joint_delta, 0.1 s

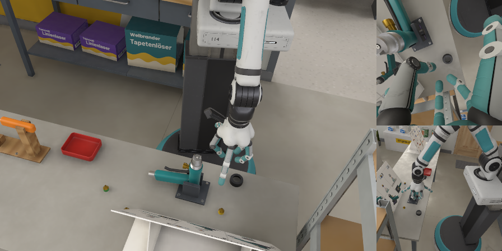R joints 0 35 117 0 28 -90, 524 3 965, 1 0 -100, 0 100 0, 33, tips 0 -24 144, 110 -36 131, 15 20 145, -15 20 144, -109 -36 132. Torso joints 820. Base. Camera 1163 -165 1779, -68 3 -73, -1 100 6

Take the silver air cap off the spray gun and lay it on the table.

R533467486491551564510t500495503i503499498m503504502r497504502l497499498
